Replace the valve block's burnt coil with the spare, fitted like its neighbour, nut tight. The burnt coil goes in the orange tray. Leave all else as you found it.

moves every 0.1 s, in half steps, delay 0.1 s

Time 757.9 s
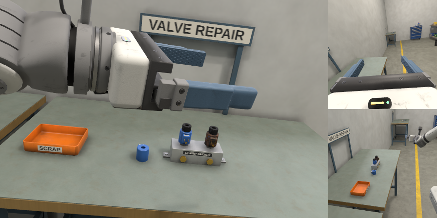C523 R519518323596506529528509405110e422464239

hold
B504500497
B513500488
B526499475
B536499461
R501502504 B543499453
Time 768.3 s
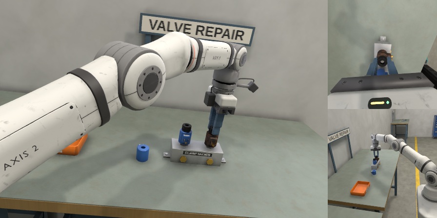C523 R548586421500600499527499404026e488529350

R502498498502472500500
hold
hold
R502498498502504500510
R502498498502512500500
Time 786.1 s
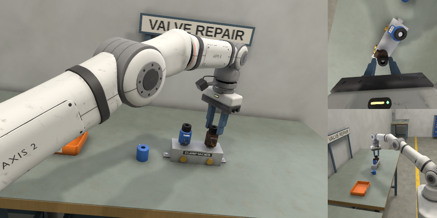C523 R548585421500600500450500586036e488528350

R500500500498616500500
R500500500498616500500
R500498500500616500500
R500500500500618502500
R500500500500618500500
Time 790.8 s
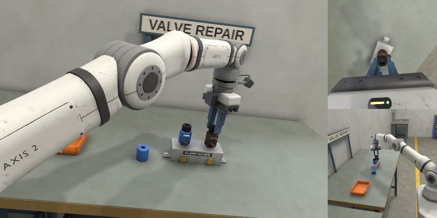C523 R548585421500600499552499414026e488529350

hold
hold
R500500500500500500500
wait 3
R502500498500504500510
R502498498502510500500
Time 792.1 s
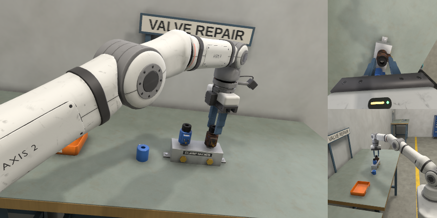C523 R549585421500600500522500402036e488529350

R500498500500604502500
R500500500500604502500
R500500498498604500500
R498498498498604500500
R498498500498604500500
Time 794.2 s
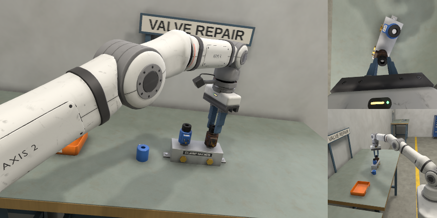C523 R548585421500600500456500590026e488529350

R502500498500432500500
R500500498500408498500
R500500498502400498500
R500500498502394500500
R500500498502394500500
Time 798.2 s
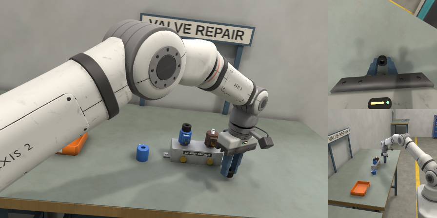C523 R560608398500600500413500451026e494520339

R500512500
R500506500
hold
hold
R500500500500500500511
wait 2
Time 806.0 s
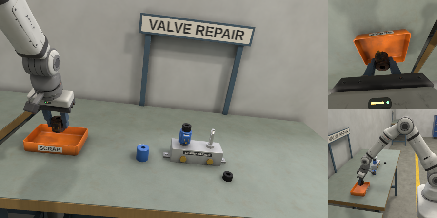C523 R428596423500594535400500500037e428479332

R495512507
R491526515
R492544513
R497550506
R500542498
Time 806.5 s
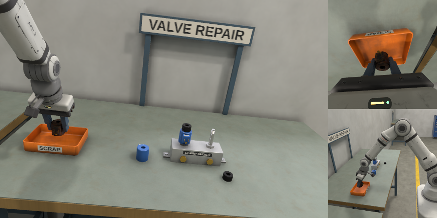C523 R427602425500594535400500500037e427482337

R502526498
R500510498
hold
hold
hold
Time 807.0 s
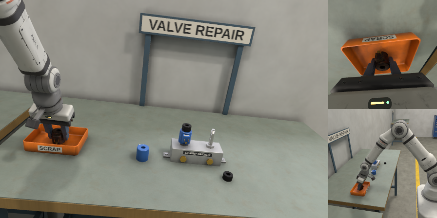C523 R427608425500593536400500500037e427485340

R500502500500502500511
hold
hold
hold
R501492496
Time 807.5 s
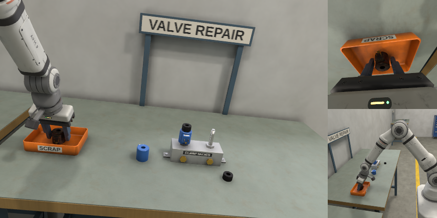C523 R427608425500593536400500501048e427485341

R499480492
R500466488
R499456484
R511452482499510504512
R535448484500532512500
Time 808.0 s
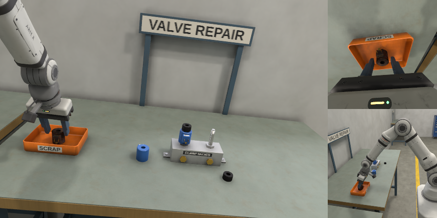C523 R427601422500593536400500502048e427482336

R559454488500558522500
R573464491501582531500
R579476492500596536500
R583480492499600538500
R583484492499600538500
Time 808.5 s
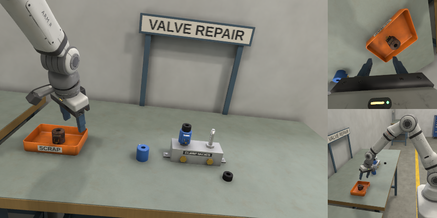C523 R444592419500593536424477561060e433477328

R583488492500600536500
R583492492498600536500
R585494491494602535500
R583496490486600532500
R581498488475600528500
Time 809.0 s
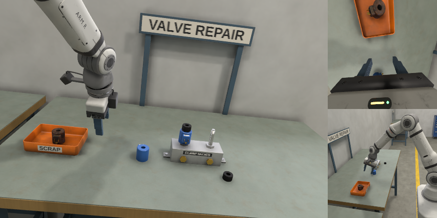C523 R466589417500595533511468594060e442477327

R580502486467600525500
R580506486466600518500
R580510486469600513500
R579514488474600508500
R573522491481582503500
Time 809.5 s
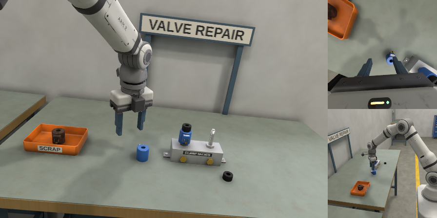C523 R487590413500600506586497552060e452485335

R554530493492550501500
R531526497498522500500
R514512499
hold
R498500500
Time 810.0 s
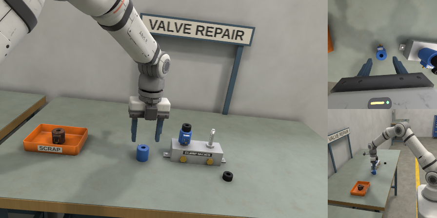C523 R497595412500600500598500522060e460492340

R498500500
hold
R500502500
R498516502
R493534503500500500493
R495552503
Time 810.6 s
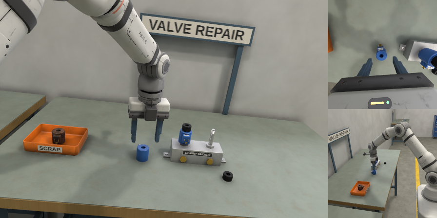C523 R497597412500600500598500522060e460492340

R498558500
R500548500
R500530500
R500514500
hold
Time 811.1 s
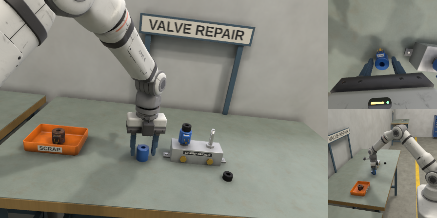C523 R496609413500600500598500522053e461497345

hold
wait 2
R500500500500500500460
R500500500500500500460
R500500500500500500460
R500500500500500500460
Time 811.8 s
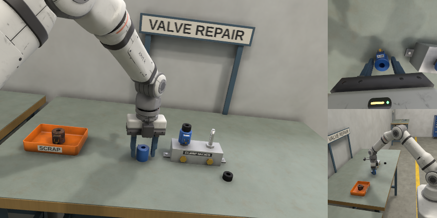C523 R496609413500600500598500522046e461497345

R500500498500500500462
hold
R500496500
R500486500
R500470500500496500500
R502446500500478500500
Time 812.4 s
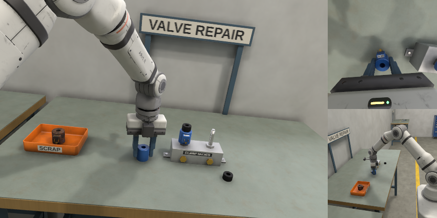C523 R496609413500600500598500522038e461497345

R508428501500456500500
R518418503502428500500
R528422503502408500500
R540426505500398500500
R548434506500394500500
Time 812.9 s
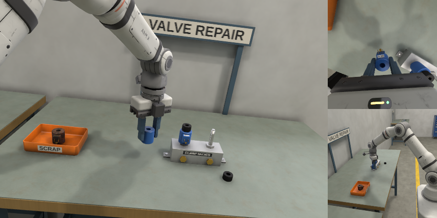C523 R499591413500600501576499565038e460491339

R557442510500394500500
R563450509502394500500
R569458510502394500500
R573464511502394500500
R577474512500394498500
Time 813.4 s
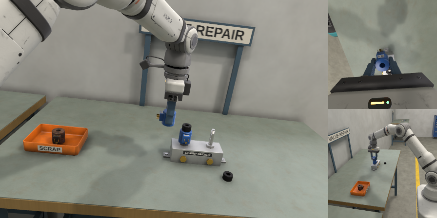C523 R514577416500600500492500600038e466494339

R579480512500394498500
R581488512502394500500
R583496511502396500500
R581508510502398498500
R577516512502406498500
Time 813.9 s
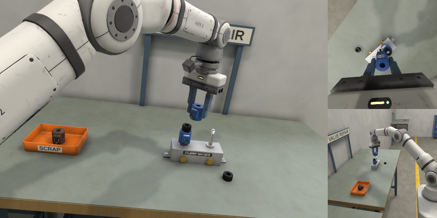C523 R535573419499600500415499552038e479509345

R559526511500436498500
R540534505500466500500
R518520503
hold
R500498500500500498500
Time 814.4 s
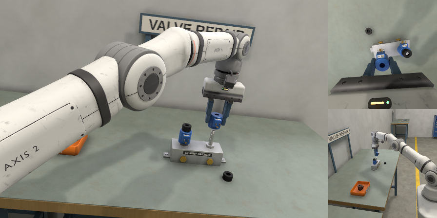C523 R548579421499600500400499505038e489530350

hold
hold
hold
R500500500
R500504500
R500508498
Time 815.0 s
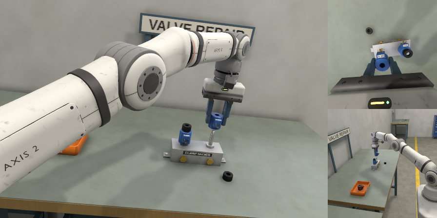C523 R548579421500600500400500505038e488530350

R500508498
R500506500
R500508500
R500510500
R498508498
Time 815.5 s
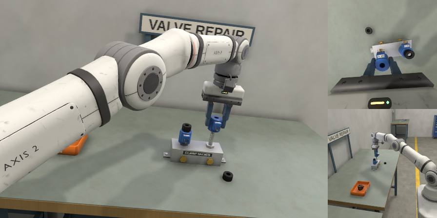C523 R548582421500600500400500505038e488529350

hold
hold
R500498500
hold
R500502500
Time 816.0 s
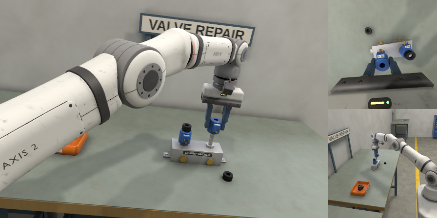C523 R548583421500600500400500505038e488528350

R500516500
R500532500
R500544498
R500546498500502500500
R500536498
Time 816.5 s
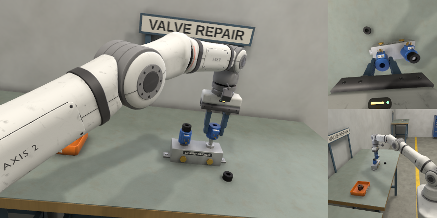C523 R548589421500600500400500505038e488529350

R500524498
R500510498
hold
hold
R500498500
hold
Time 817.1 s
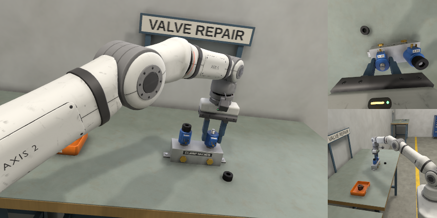C523 R548595421500600500400500506038e488529350

hold
hold
R500500500500500500511
hold
hold
hold
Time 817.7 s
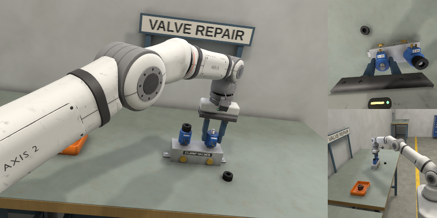C523 R548595421500600500400500506042e488530350

hold
hold
R500492500
R500478498
R500462498
R500448498
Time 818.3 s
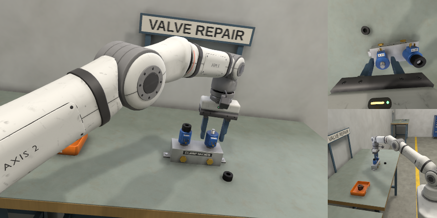C523 R548592421500600500400500506049e488529350

R503448492500492500500
R512464476502476500500
R522490455502452500500
R532524435500424500500
R537552427500402500500
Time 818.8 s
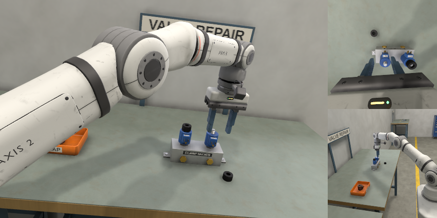C523 R552584414500600500402500482049e489523347

R538570425502394498500
R532570435502404498500
R520560455500432498500
R512546476500460500500
R506526491500482500500
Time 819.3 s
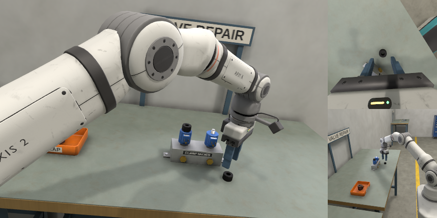C523 R559601399500600500442500418049e493517338

hold
hold
hold
R500520500500500500493
R500542500
R500548500
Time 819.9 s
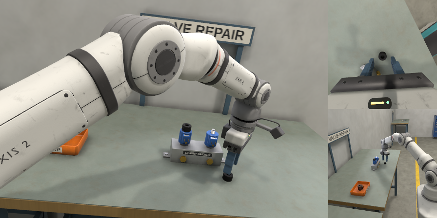C523 R560604398500600500446500416049e494518338

R500536500
R500518498
hold
hold
hold
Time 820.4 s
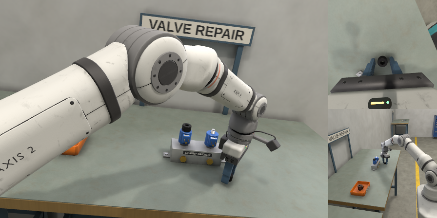C523 R560612398500600500446500416042e495522339

R500498500498500500460
R500498500498500500460
R498500500500500500460
R500500500500500500464
hold
R500500500
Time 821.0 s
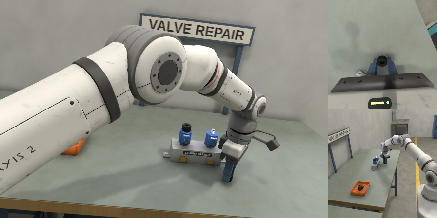C523 R560611398500600500446500416026e495522339

R500494500
R500482500
R500464502502492500500
R497444504502476500500
R494422511500452500500
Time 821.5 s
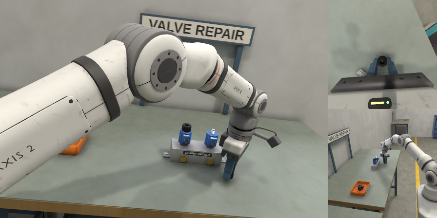C523 R560608398500600500448500415026e494520339

R488406524500428500500
R480402541500410500500
R472410556502404500500
R465430569502408500500
R460452578500414500500
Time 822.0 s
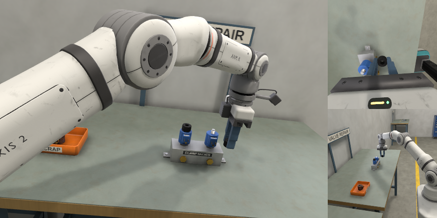C523 R556585406500600500510500400026e491517341

R465480569500432500500
R477508549500460500500
R488520524502484500500
hold
hold
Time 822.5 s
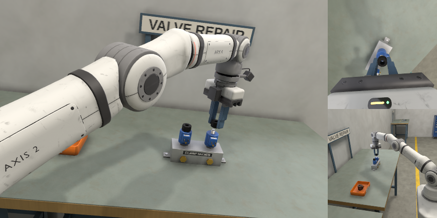C523 R549581421500600500556500417026e489530350

R502500498500500500500
R502500500
R500500500
hold
R500502500
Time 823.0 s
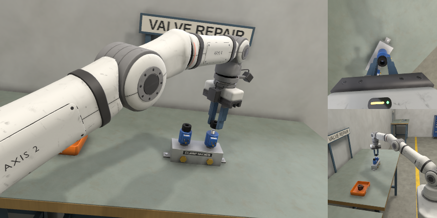C523 R549582421500600500556500417026e489530350

R500506500
R498508498
R498508498
R500508500
R500512500
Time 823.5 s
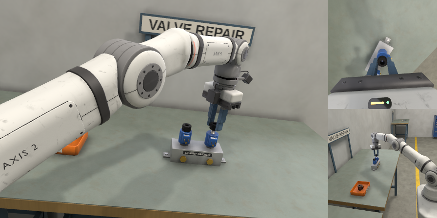C523 R548583421500600500556500417026e488528350

R500510500
R500510500
R500510500
R500510500
R500500500
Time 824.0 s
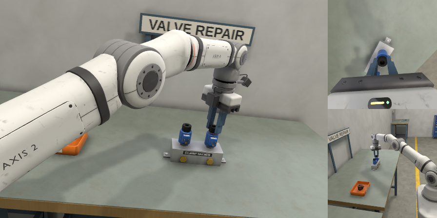C523 R548585421500600500556500417026e488529350

hold
hold
hold
hold
hold
R500500500500534500500
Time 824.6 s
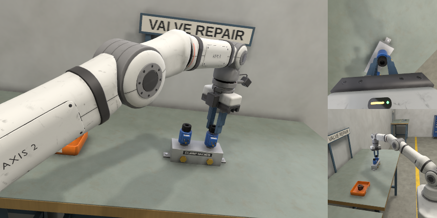C523 R548585421500600500556500417026e488528350

R500500500500570500500
R500502500500596500500
R500502500500608502500
R500502500500614502500
R500502500498616502500
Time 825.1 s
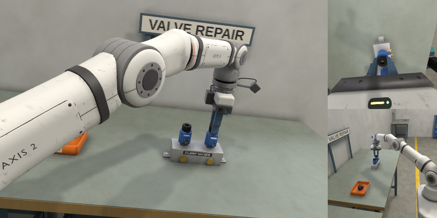C523 R548585421500600500488500401026e488528350

R500502500498616502500
R500502500498616502500
R500502500498616502500
R500502500498618502500
R500502500498618502500
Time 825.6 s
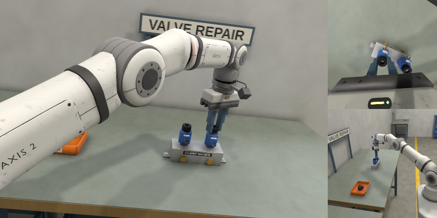C523 R548585421501600500408501461026e488528350

R500502500498616502500
R500502500500616502500
R500502500500616502500
R500502500500616502500
R500502500500618502500
